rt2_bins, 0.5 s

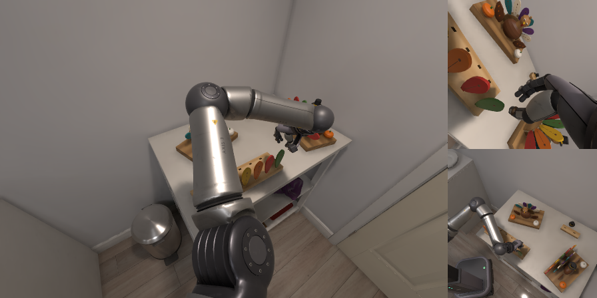R -49 -592 1014, -18 -18 -97, 71 -70 0, 19, tips 13 24 104, 20 55 105, 5 55 105, -9 34 56. Base. Head -78 45. Camera 66 -82 1454, 15 -69 -71, -98 -21 0

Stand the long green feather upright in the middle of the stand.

0 127 128 123 128 128 127 196 128 128 128 128 128 128 128 128 128 128 128 128 128 128 128 128 128
